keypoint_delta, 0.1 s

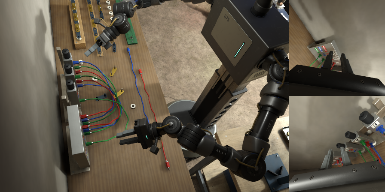R -173 889 710, -71 40 -58, -9 76 64, 25. L 2 889 302, -91 40 -11, -40 -76 51, 25. Base. Camera 2125, 9 87 49, 99 -10 0

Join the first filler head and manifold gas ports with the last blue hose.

R508495502500499500500499500 L508496502500498500500498500 B478500510
